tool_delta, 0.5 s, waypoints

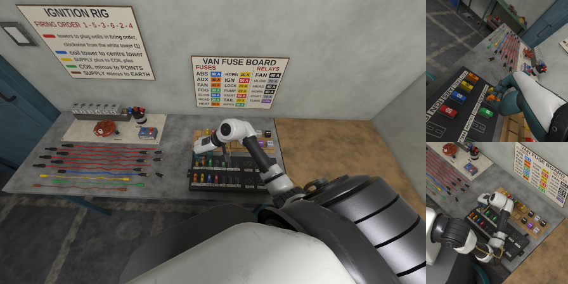R -44 647 358, -2 100 0, -100 -2 5, 4, tips 15 37 124, 23 56 126, 6 56 125, -10 42 56, -22 42 51. Base. Head -25 55. Camera 720, 0 82 57, 100 0 0

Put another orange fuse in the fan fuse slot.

R501499512500500500496t502517494i499492496m499492496r500500501l501499501 B500500500 E499499
